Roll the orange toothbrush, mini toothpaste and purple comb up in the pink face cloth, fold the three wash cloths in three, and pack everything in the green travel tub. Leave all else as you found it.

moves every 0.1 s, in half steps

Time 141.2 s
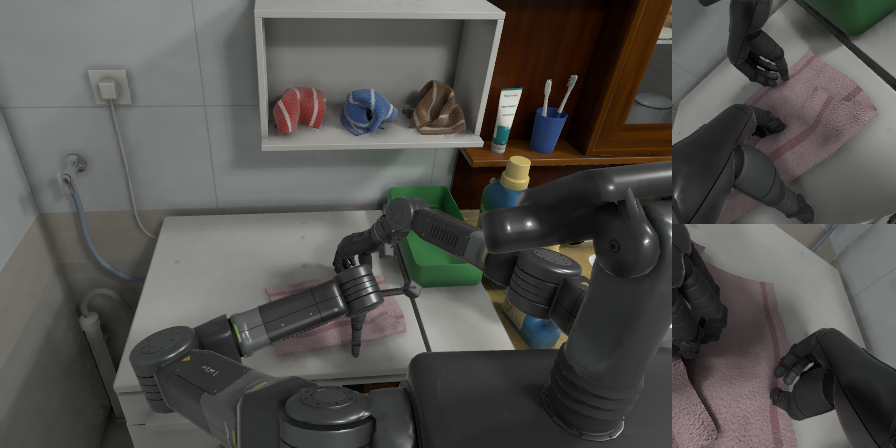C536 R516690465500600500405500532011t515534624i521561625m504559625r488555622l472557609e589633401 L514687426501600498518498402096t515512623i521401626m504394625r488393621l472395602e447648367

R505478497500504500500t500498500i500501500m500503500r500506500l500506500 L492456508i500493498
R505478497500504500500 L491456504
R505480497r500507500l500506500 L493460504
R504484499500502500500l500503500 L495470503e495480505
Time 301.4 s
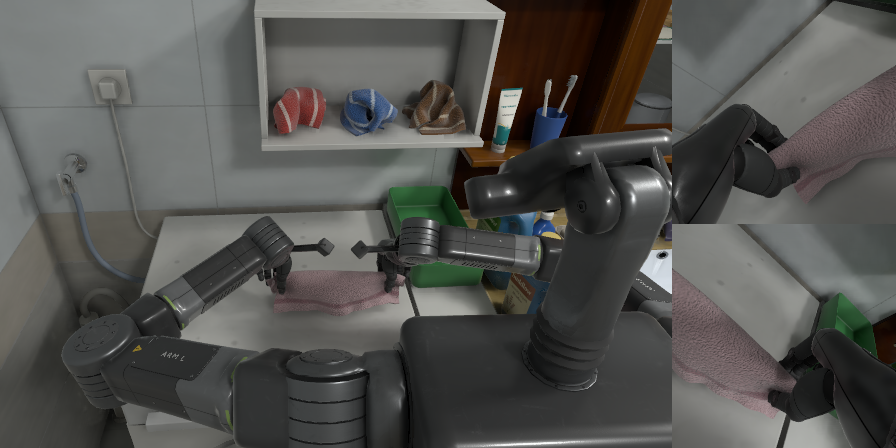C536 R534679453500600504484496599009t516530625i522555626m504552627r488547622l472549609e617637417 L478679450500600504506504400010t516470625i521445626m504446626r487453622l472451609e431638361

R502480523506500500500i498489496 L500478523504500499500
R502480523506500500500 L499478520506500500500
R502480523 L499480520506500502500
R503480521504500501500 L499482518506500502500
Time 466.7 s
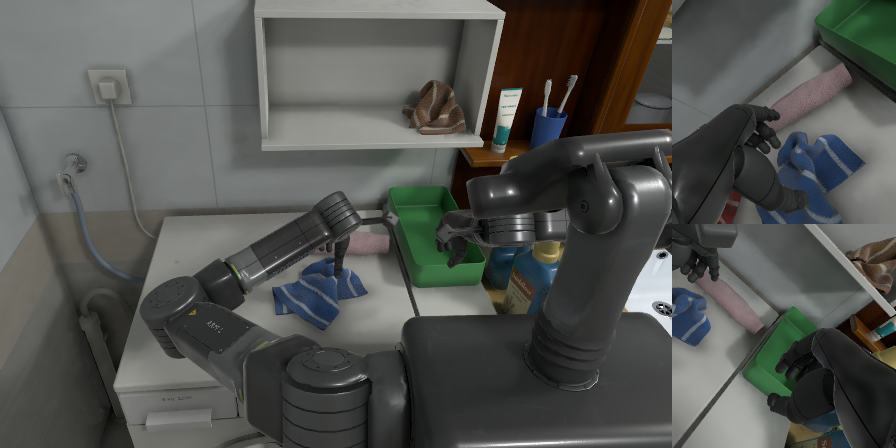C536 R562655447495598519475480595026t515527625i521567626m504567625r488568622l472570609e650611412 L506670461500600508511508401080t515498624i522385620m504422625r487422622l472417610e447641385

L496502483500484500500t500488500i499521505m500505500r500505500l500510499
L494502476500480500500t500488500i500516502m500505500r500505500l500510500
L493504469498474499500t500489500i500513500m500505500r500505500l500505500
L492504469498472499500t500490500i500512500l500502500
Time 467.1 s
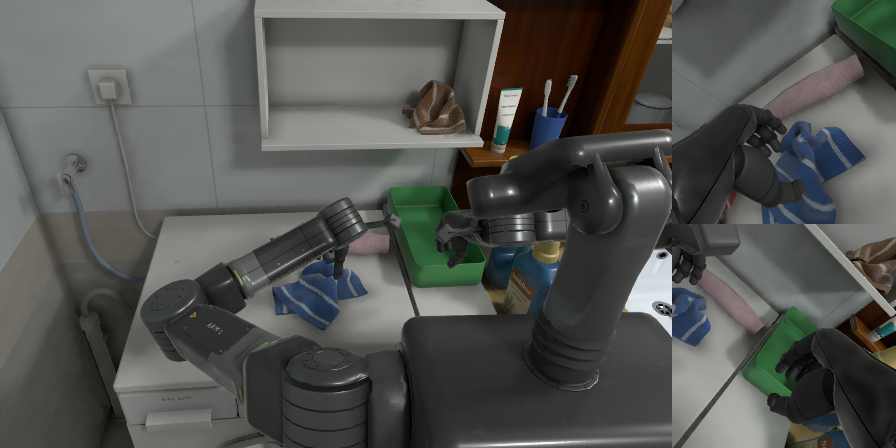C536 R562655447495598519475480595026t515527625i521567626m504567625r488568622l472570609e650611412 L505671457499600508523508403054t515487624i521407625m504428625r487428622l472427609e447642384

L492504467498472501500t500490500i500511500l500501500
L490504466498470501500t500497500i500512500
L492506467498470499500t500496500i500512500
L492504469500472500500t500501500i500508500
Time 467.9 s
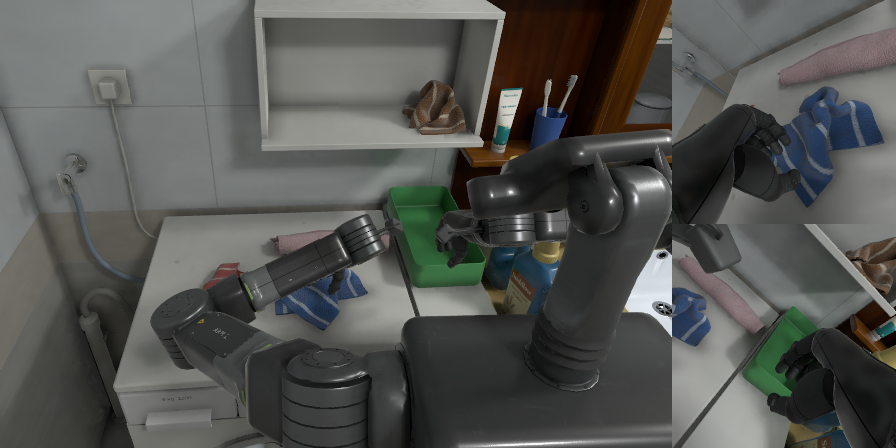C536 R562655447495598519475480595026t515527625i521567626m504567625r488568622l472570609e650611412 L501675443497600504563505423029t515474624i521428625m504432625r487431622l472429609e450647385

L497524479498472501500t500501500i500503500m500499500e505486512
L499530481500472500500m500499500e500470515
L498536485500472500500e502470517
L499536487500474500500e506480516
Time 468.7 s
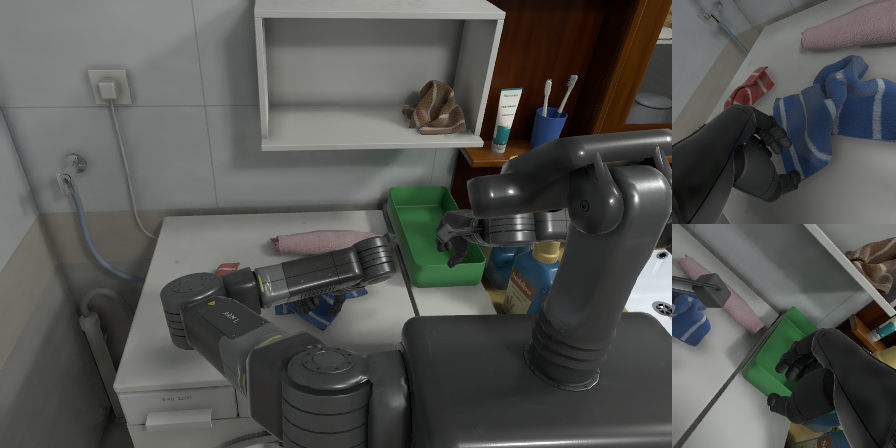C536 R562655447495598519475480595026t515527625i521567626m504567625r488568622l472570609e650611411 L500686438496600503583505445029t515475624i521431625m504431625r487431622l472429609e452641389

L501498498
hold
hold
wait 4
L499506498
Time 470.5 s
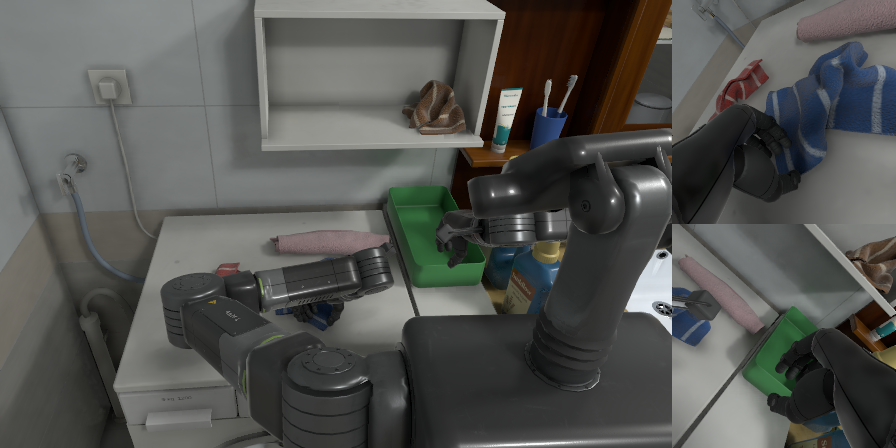C536 R562655447495598519475480595026t515527625i521567626m504567625r488568622l472570609e650611411 L499692438496600503584505445029t515475624i521431625m504431625r487431622l472429609e452641389

hold
Lt500496500i500505500m500504500r500505500l500505500
Lt500496500i500505500m500505500r500505500l500505500
Lt500496500i500505500r500505500l500505500
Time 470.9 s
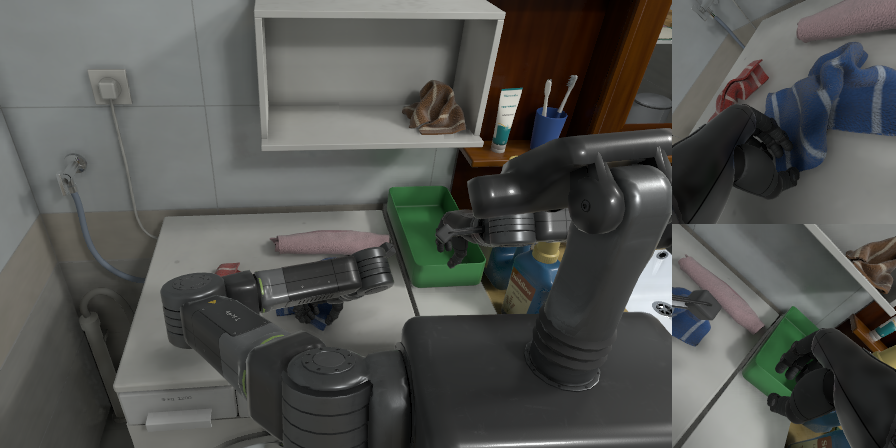C536 R562655447495598519475480595026t515527625i521567626m504567625r488568622l472570609e650611411 L499692438496600503584505445019t515470624i521436625m504436625r487438622l472436609e452641389

Lt500496500i500505500m500505500r500505500l500505500
Lt500496500i500505500m500505500r500505500l500505500
Lt500496500i500506500m500505500r500505500l500505500
Lt500495500i500506500m500505500r500505500l500506500
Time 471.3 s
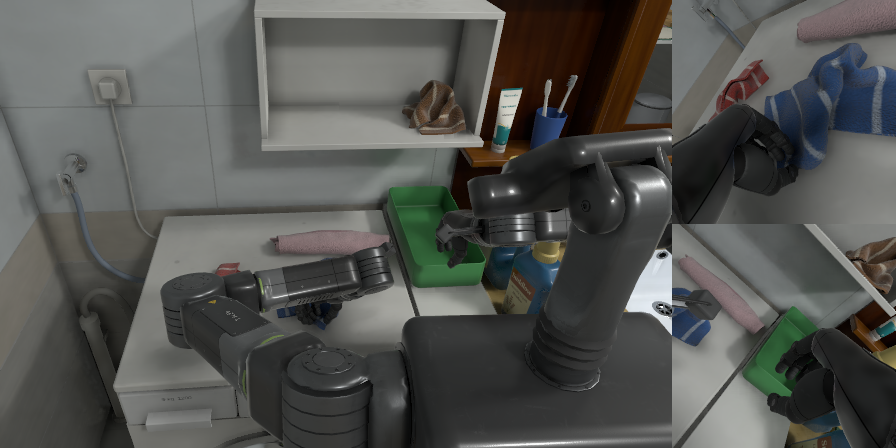C536 R562655447495598519475480595026t515527625i521567626m504567625r488568622l472570609e650611411 L499692438496600503584505445012t515467624i521440626m504440626r487443622l472441609e452640389

Lt500495500i500507500m500506500r500506500l500506500
Lt500495500i500507500m500506500r500506500l500506500
Lt501495500i500507499m500506500r500506500l500506500
Lt501494500i500508498m500506500r500505500
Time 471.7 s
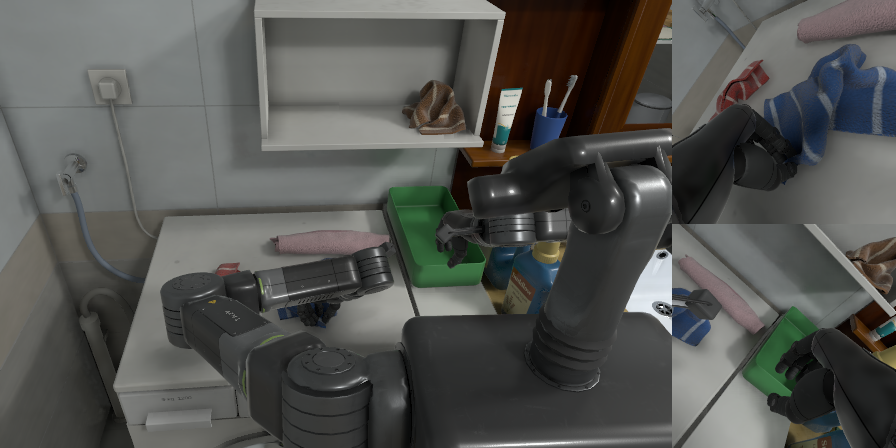C536 R562655447495598519475480595026t515527625i521567626m504567625r488568622l472570609e650611411 L499691438496600503584505445002t514464625i521446627m504447626r487451622l472449610e452640389

Lt501493499m500507499
Lt501492498m500503498
Lt502483494i499511496m500505497
Lt503475491i498515494m501507496
Lt503473489i498516493m501508496
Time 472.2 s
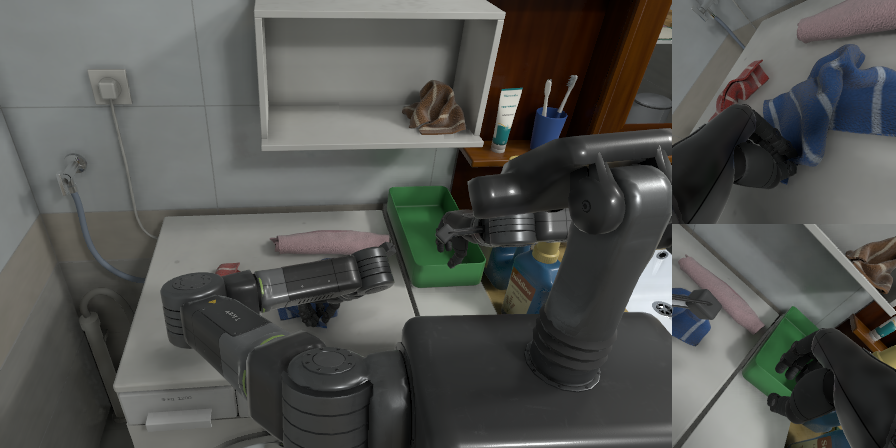C536 R562655447495598519475480595026t515527625i521567626m504567625r488568622l472570609e650611411 L499691438496600503584505445000t514462625i522448626m504448626r487453622l472451609e452640389

hold
hold
Li494513495m500509496
hold
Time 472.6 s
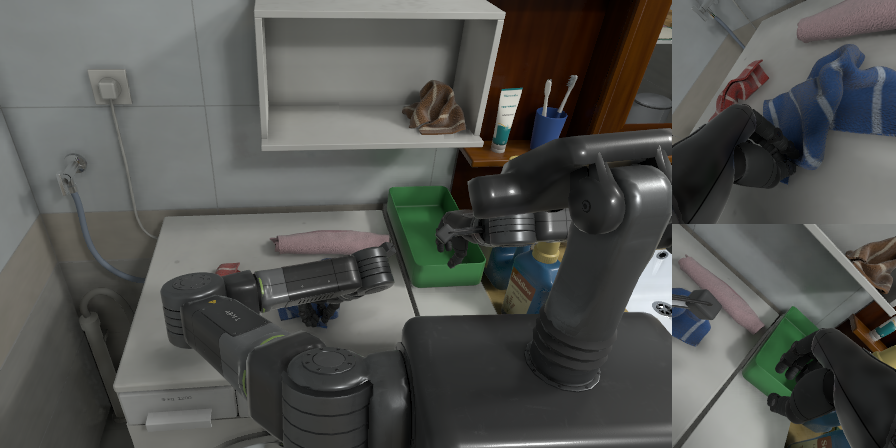C536 R562655447495598519475480595026t515527625i521567626m504567625r488568622l472570609e650611411 L499692438496600503584505445000t512461625i523450626m503448626r487453622l472451609e452640389

hold
Li499515494
hold
hold
hold
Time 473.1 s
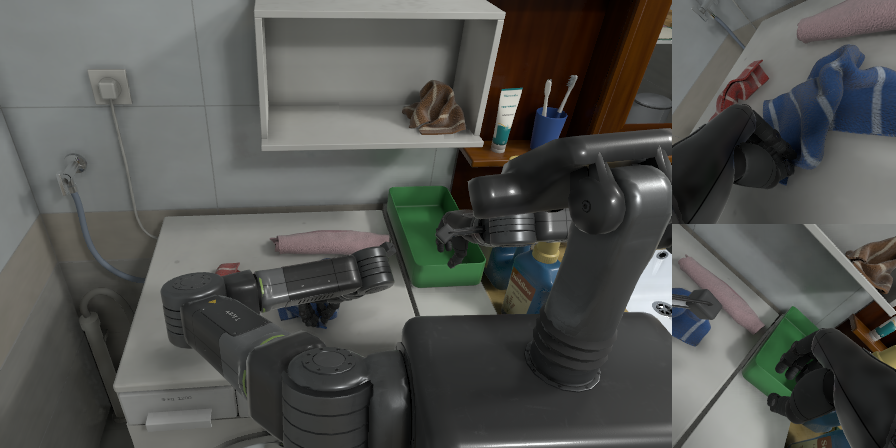C536 R562655447495598519475480595026t515527625i521567626m504567625r488568622l472570609e650611411 L499691438496600503584505445000t511462625i521450625m503448626r487453622l472451609e452640389

hold
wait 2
L497496495500508500500
L493488494500514500500
L489480495500516500500
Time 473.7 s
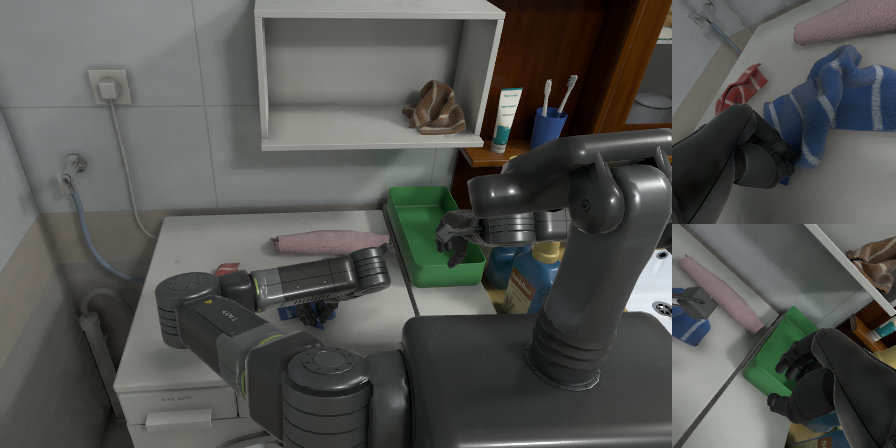C536 R562655447495598519475480595026t515527625i521567626m504567625r488568622l472570609e650611411 L498690438496600503580505440000t511462625i521450625m503448627r487453622l472451609e450639388

L489476495500516500500
L491476494500516500500
L493480494500516500500
L497486497
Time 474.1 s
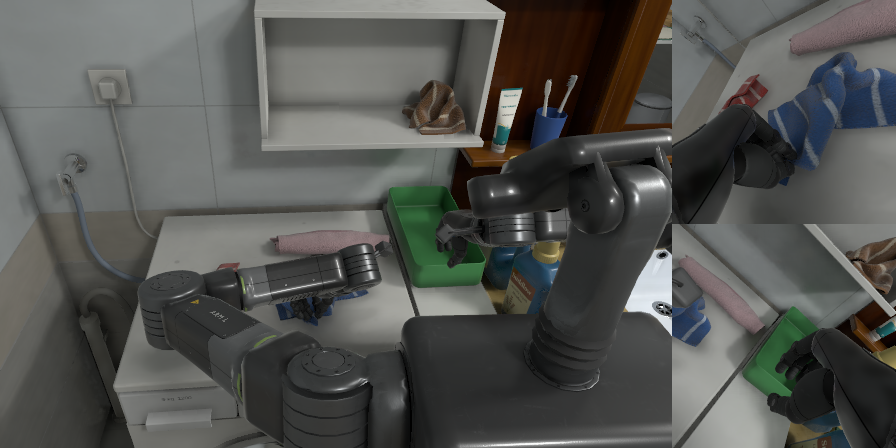C536 R562655447495598519475480595026t515527625i521567626m504567625r488568622l472570609e650611411 L496686437497600503573505432000t511462625i521450626m503448627r487453622l472451609e446636385

hold
hold
hold
R496500499500498500500t500498500i500501500m500502500r500502500l500502500 L498498499500504500500
R489504501 L494496500500508500500
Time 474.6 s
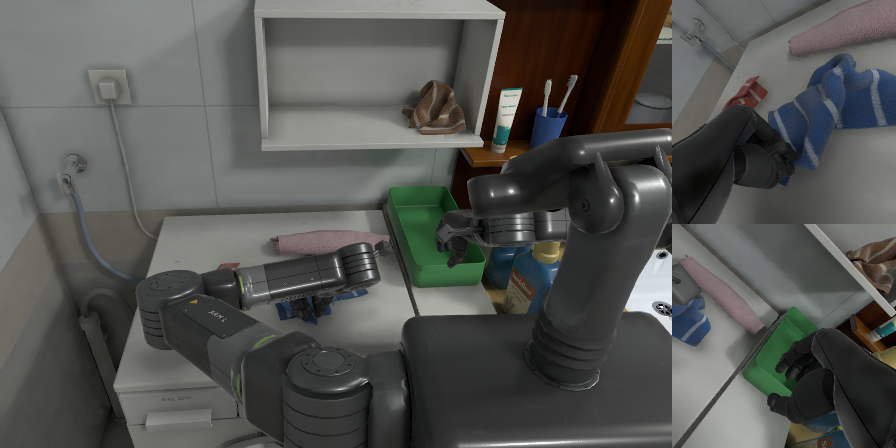C536 R561655447495598519475480595026t515526625i521567626m504568625r488568622l472570609e650611412 L496686437497600503572505430000t511462625i521450626m503448627r487453622l472451609e445636384

R476510506498498499500 L487494501500512500500
R465516509496498499500 L484494500500518500500
R458518512494498498500 L479492501500522500500e470480472
R455520513494496498500 L477490502500524500500e469476469
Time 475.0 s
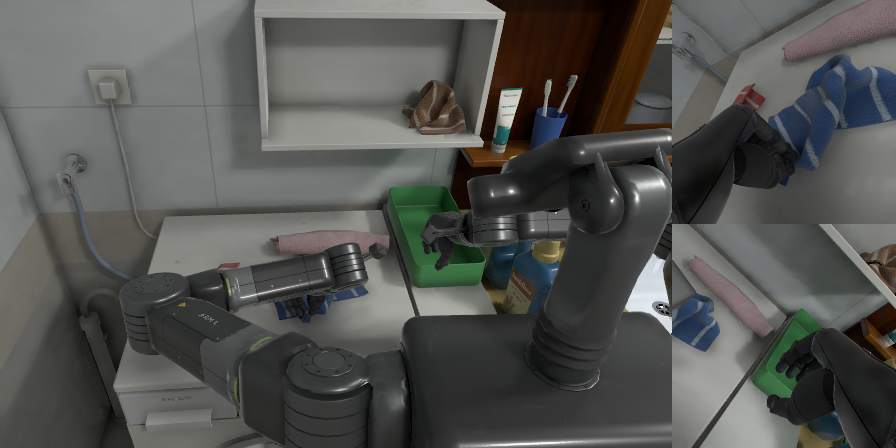C536 R555659449495599516473483595029t515525625i521568626m504569625r488570622l472571609e643613414 L493685438497600504563505422000t511462625i521450626m503448627r487453622l472451609e440633379

R453520515496496499500 L477490502500526500500
R453522515496496499500 L479492501500526500500
R455524513496498499500e453508513 L479490503502526501500
R455526513496498499500e454508511 L479488503502526501500
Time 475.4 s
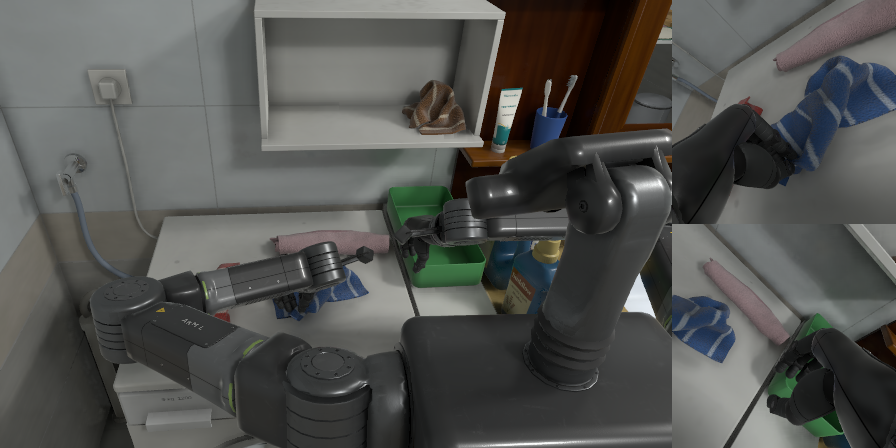C536 R544664452496599512470487595029t515525625i521568626m504569625r488570622l472571609e633615418 L488683438498600504547505412000t512462625i521450626m503448627r487453622l472451609e434629372

R457526514496498499500e456512509 L477490502500526500500
R459528514e452518508 L477492502500526500500
R461532515498500499500e453520506 L478492505501526498500
R461532515498500501500e453518504 L480494505501526498500
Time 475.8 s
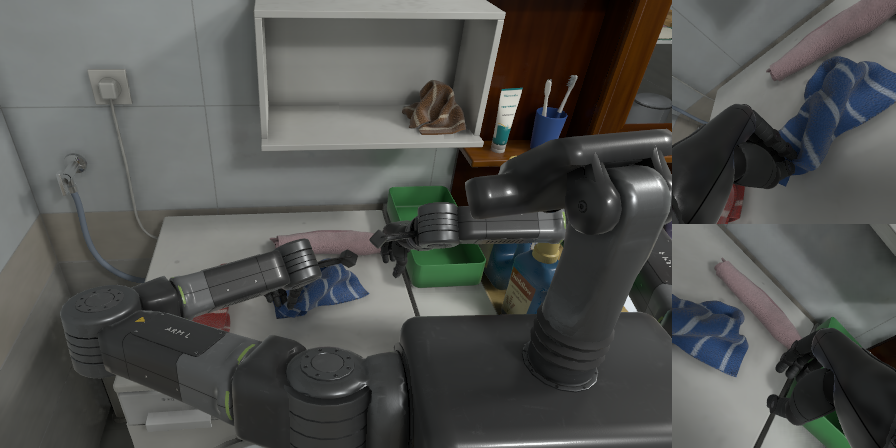C536 R535671455497599510469490595029t515525625i521568626m504569625r488570622l472571609e623618419 L483682439499600505529505404000t512462625i522450626m503448627r487453622l472451609e429626364

R462532513496500501500 L480496507500526500500
R462532513 L479498509500524500500
R461532515498500499500 L479500511502526501500
R461532515498500499500 L479500511502526501500
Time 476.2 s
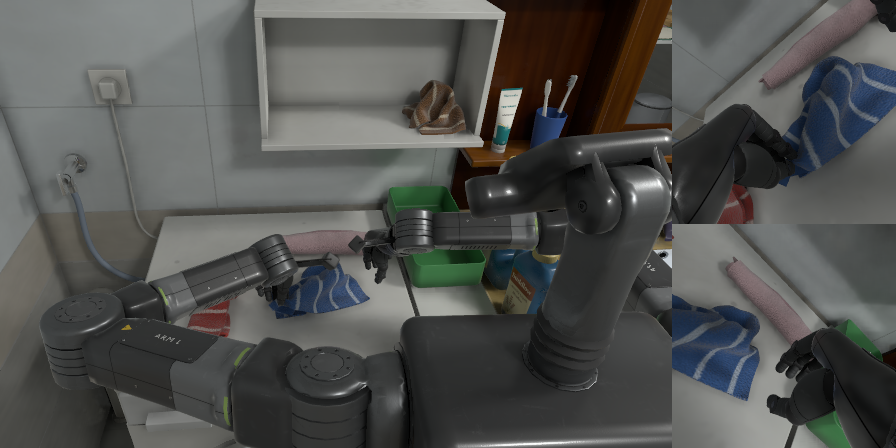C536 R526678458498600507469493595029t515525625i521568626m504569625r488570622l472571609e614622419 L478682442500600505511505401000t512462625i522450626m503448626r487453622l472451609e427624358

R464530511498500499500 L481502510500524500500
R469526508498500499500 L485500509500520500500
R480518507498500499500 L490498506500514500500
R488510505 L495498503500510500500
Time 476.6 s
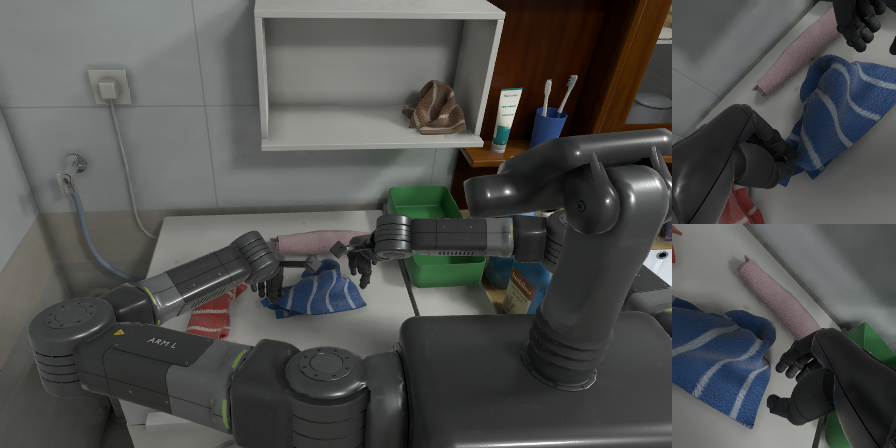C536 R519684461499600505469495595029t515525625i521568626m504569625r488570622l472571609e606626418 L474683444500600505496505400000t512462625i522450626m503449626r487453622l472451609e426623355

hold
hold
hold
hold
R500498492
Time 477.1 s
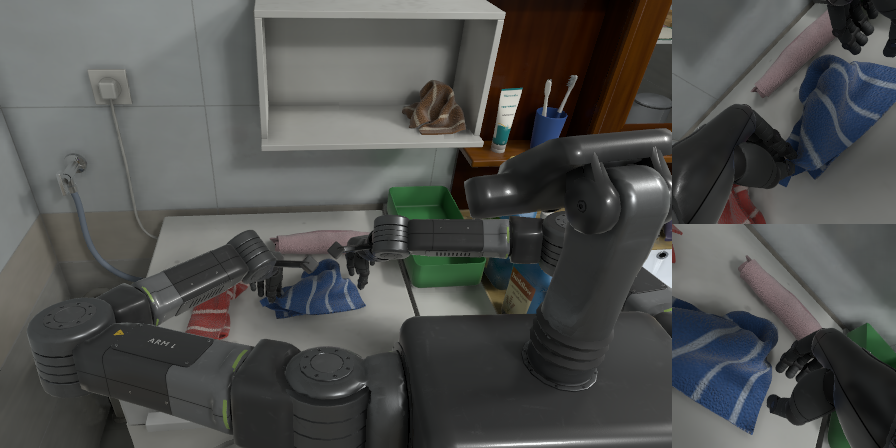C536 R519685461499600505469495595029t515525625i521568626m504569625r488570622l472571609e605627418 L474683444501600505494505400000t512462625i522450626m503449626r487453622l472451609e425623355

R498500485
R497502479500498500500
R496504474
R496506474500498500500
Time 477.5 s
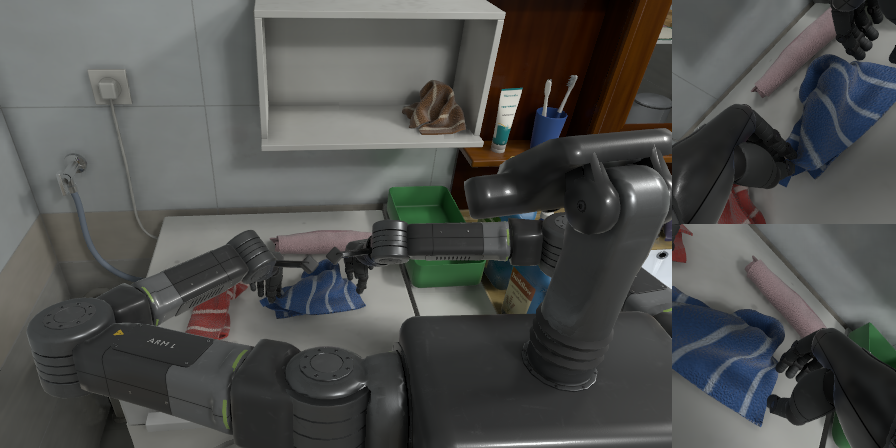C536 R518685457499600505469495595029t515525625i521568626m504569625r488570622l472571609e605627418 L474683444501600505494505400000t512462625i522450626m503449626r487453622l472451609e425623355

R496508474500496500500e498500499
R497510479
R497510481
R498516483
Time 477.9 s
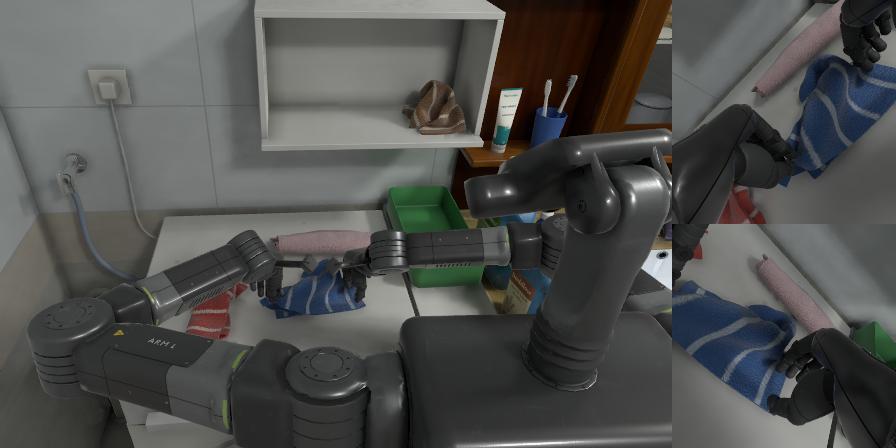C536 R517688453499600505467495594029t515525625i521568626m504569625r488570622l472571609e604628418 L474683444501600505494505400000t512462625i522450626m503449626r487453622l472451609e425623355

R501518488
R502516494
R501512496
R502506499
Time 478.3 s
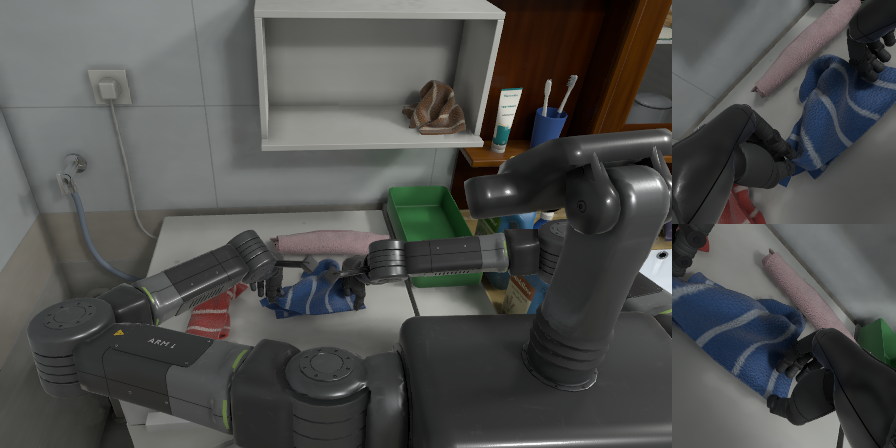C536 R516692451499600505467495594029t515525625i521568626m504569625r488570622l472571609e604630418 L474683444501600505494505400000t512462625i522450626m503449626r487453622l472451609e425623355

R502502499
hold
Rt500500499i500501499m500499500
Rt500504499i500496499m500497500r500496500l500497500
Rt500506500i500494500m500495500r500494500l500495500
Rt500504500i500496500m500495500l500495500
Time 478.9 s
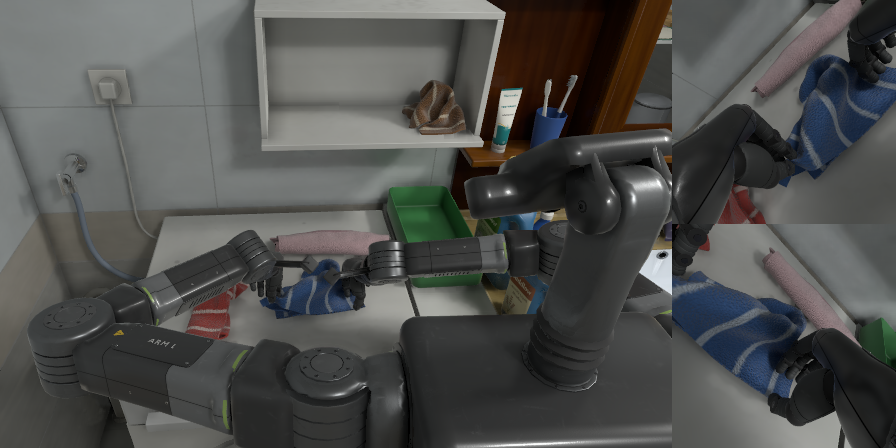C536 R516692452499600505467495594024t515528624i521566625m504567625r488566622l472569609e604631418 L474683444501600505494505400000t512462625i522450626m503449626r487453622l472451609e426623355

Rt500503500i500496500m500495500r500494500l500494500
Rt500504500i500494500m500495500r500494500l501494500
Ri500495500m500495500r500494500l501494500
Ri500495500m500495500r500494499l500494500
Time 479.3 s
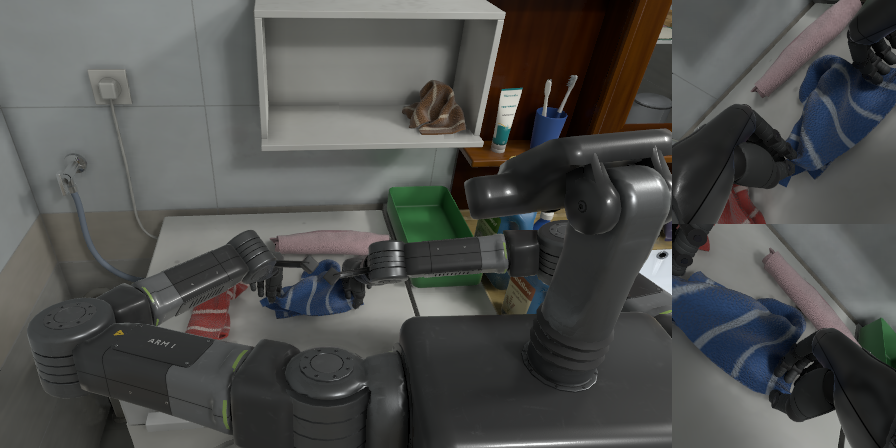C536 R516692452498600505467495594014t515532624i521561626m504561625r488559622l473562609e604631418 L474683444501600505494505400000t512462625i522450626m503449626r487453622l472451609e426623355

Rt500504500i500494500m500495500r500494499l500495500
Rt500505500i500494500m500495500r500494500l500495500
Ri500494500m500495500l500494500
Rt500505500i500493499m500495500r500495500l500494500
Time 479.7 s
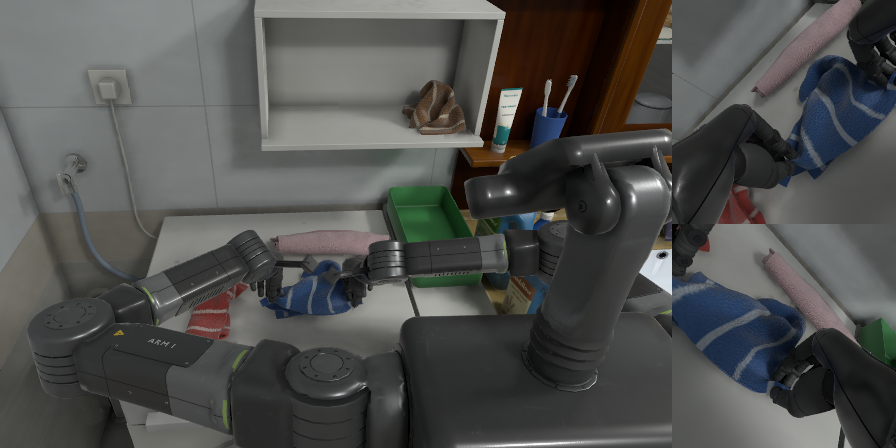C536 R516692452498600505467495594004t515536625i521555626m504556625r488553622l472556609e604631418 L474683444501600505494505400000t512462625i522450626m503449626r487453622l472451609e426623355

Rt500505500i500493499m500495500r500495500l500494500
Rt500506500i500493499m500494500r500495500l500495500
Rt500503499i500493498m500494499
Rt500506499i499496499m500498499
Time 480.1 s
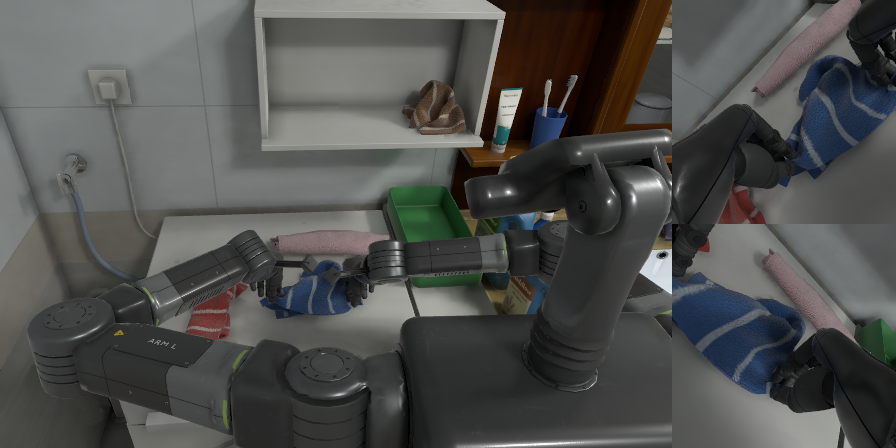C536 R516692452498600505467495594001t515536626i522552626m504552626r488548622l472550610e604630418 L474683444501600505494505400000t512462625i522450626m503449626r487453622l472451609e426623355

Rt500514496i498491497m501496498
Rt501523492i498488495m501495497
Rt502527489i498485494m501493497
hold
hold
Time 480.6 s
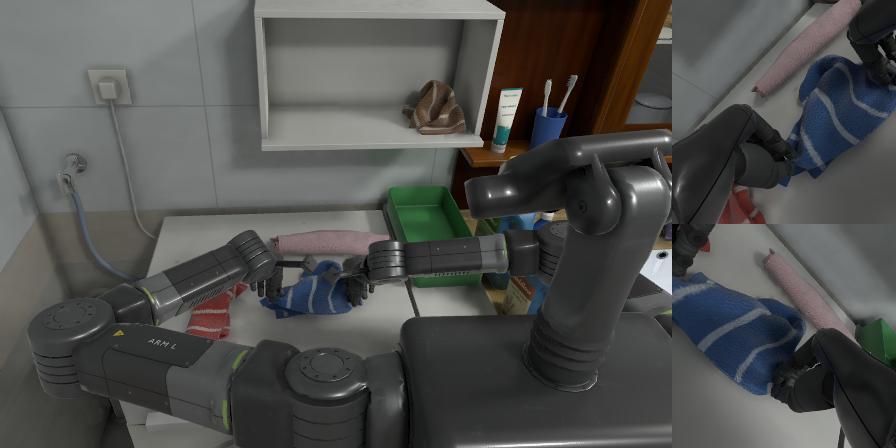C536 R516692451498600505467495594000t514538625i519552626m504550626r488547622l472548610e604631418 L474683444501600505494505400000t512462625i522450626m503449626r487453622l472451609e426623355

Ri500484494
hold
hold
hold
hold
Rt503526489
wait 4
R505494497 L501494498
R507486496500502500500 L501490498
R510478494500504500500 L502486499
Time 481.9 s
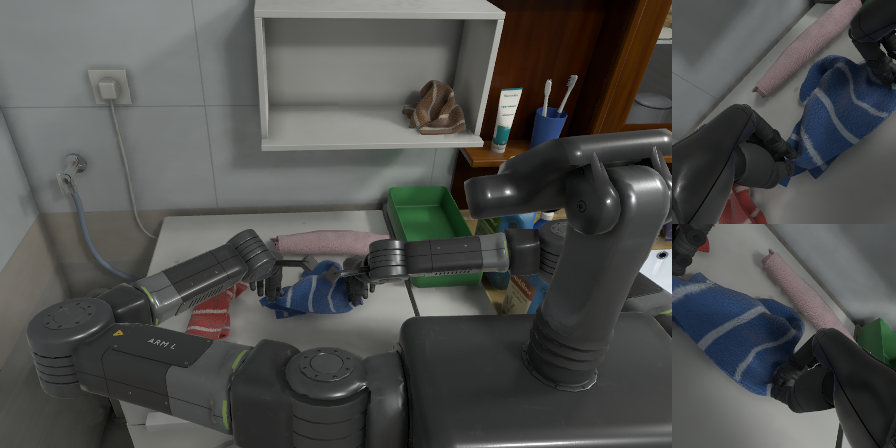C536 R517691451499600505467495594000t515537625i520551626m504550626r488547622l472548610e604630418 L474682444501600505494505400000t512462625i522450626m503449626r487453622l472451609e425623355

R510470494500504500500 L502484499
R510468492500506500500 L502482499
R510468492500506500500e503478503 L502482499
R510468492500504500500 L502484499
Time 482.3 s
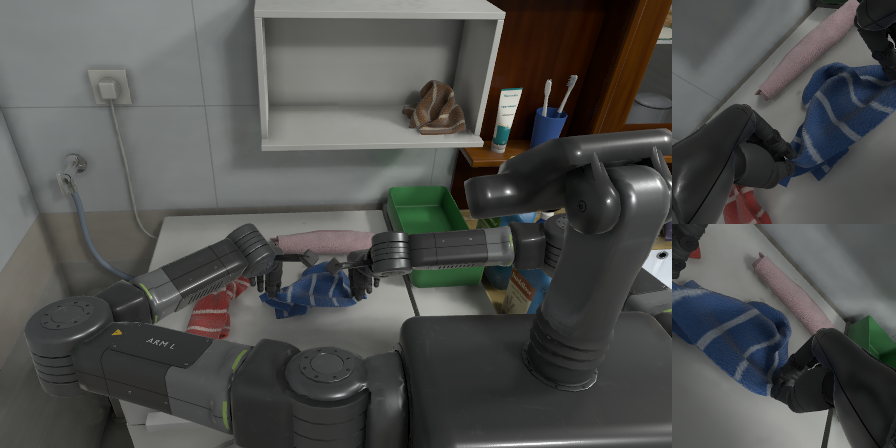C536 R518685450499600505471495596000t515537625i520551626m504550626r488547622l472548610e606627418 L474679444501600505494505400000t512462625i522450626m503449626r487453622l472451609e425622354

R512468495500504500500 L501484498
R510472494500504500500 L502486499
R507478496500504500500 L502488499
R503488497 L502492499
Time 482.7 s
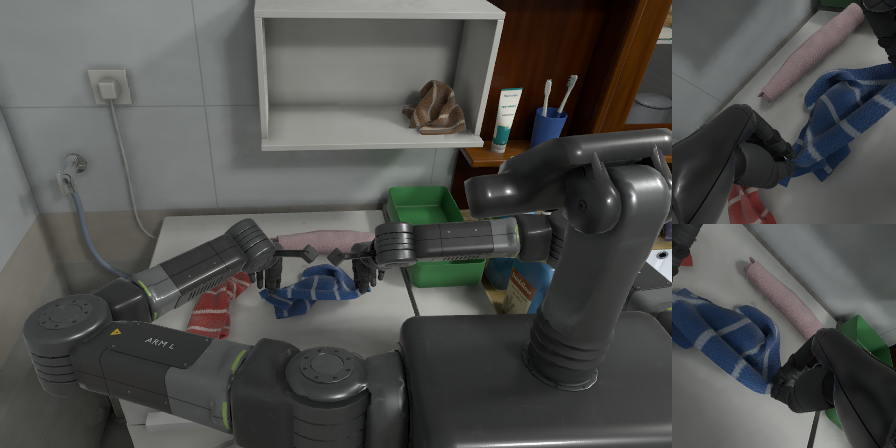C536 R520679449499600505474495596000t515537625i520551626m504550626r488547622l472548610e607624419 L474677444501600505494505400000t512462625i522450626m503449626r487453622l472451609e425622354

hold
hold
hold
hold
R505492497 L503492497
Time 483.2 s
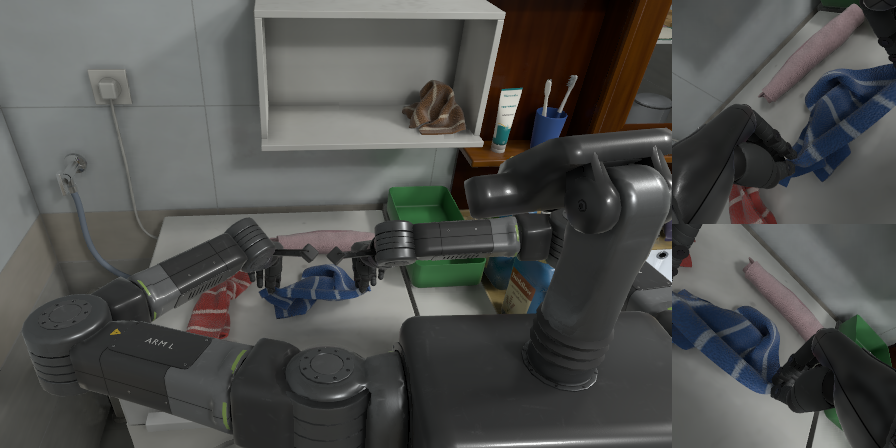C536 R520679449499600505474495596000t515537625i520551626m504550626r488547622l472548610e607624419 L474677444501600505494505400000t512462625i522450626m503449626r487453622l472451609e425622354

R505482495 L503484495
R508468494502502501500 L505470495
R509456490 L506458493502500501500
R511448490502502501500e508470502 L508450494
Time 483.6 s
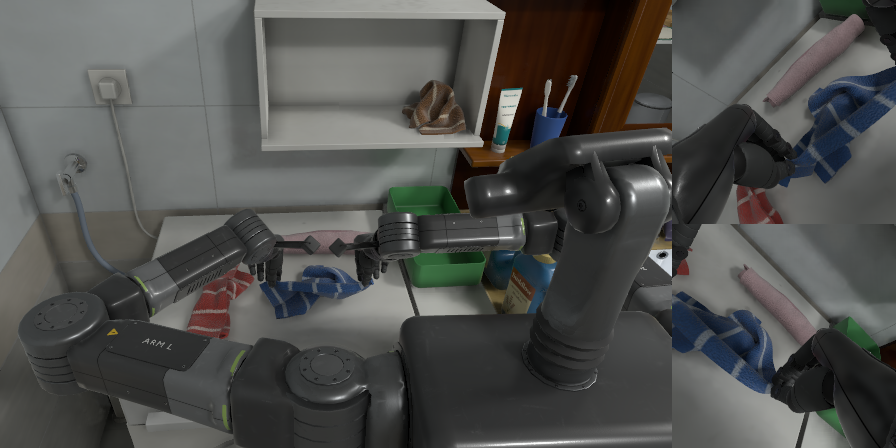C536 R521672448499600506475494597000t515537625i520551626m504550626r488547622l472548610e608621419 L475670443501600506494506400000t512462625i522450626m503449626r487453622l472451609e425620354

R511446488e508466502 L508446492
R511444488500502500500e506468502 L508446492
R511444488500502500500e504470501 L508446492502500501500
R511444488502502501500e506470500 L508446492
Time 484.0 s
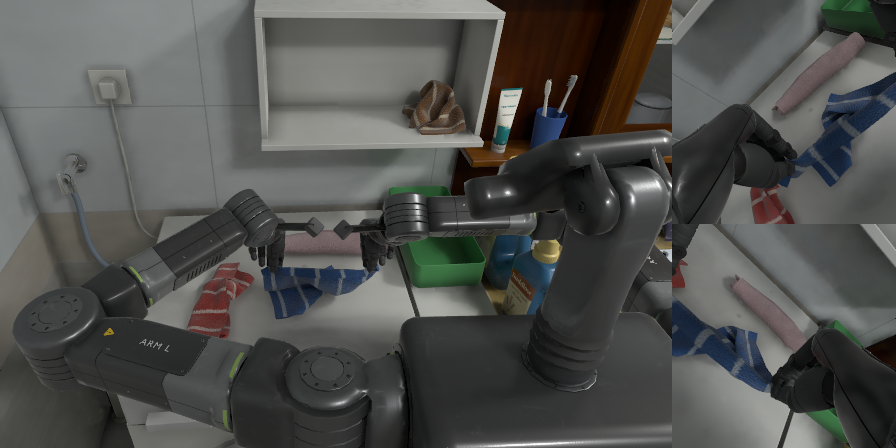C536 R523661446498600506476494597000t515537625i520551626m504550626r488547622l472548610e610614420 L476659442500600506494506400000t512462625i522450626m503449626r487453622l472451609e425618353

R511444488502502501500 L506446491
R511444488 L508446492
R509444488500502500500 L508448492
R509444490 L508446492502502501500
